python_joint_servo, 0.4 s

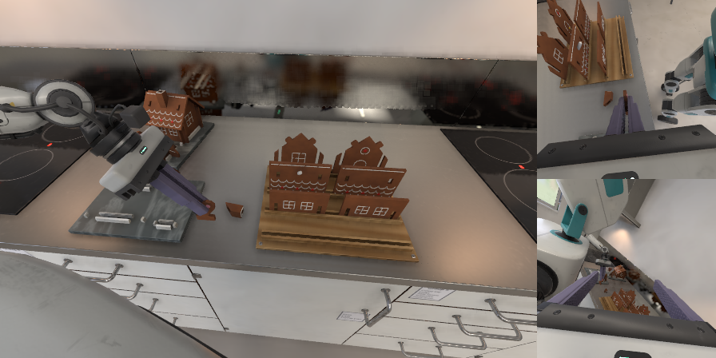R joints 19 50 60 132 -40 88 -21, 234 -239 413, 36 93 -7, 88 -32 35, 128. L joints 38 104 -44 129 -57 54 -52, 344 281 95, 20 -54 -82, -94 -35 0, 7. Torso joints 389. Base. Head 25 44. Camera 144 35 453, 64 31 -70, 43 -90 0
right.servo_j([0.332, 0.871, 1.054, 2.309, -0.702, 1.530, -0.364])
right.gripper.move(0.128)
left.servo_j([0.659, 1.815, -0.771, 2.246, -0.999, 0.942, -0.911])
left.gripper.move(0.007)
torso.move(0.389)
base.move(0.000, 0.000, 0.000)
head.move(0.443, 0.777)

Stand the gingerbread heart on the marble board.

left.servo_j([0.770, 2.013, -1.001, 2.103, -0.759, 1.030, -1.329])
left.gripper.move(0.008)
head.move(0.442, 0.775)
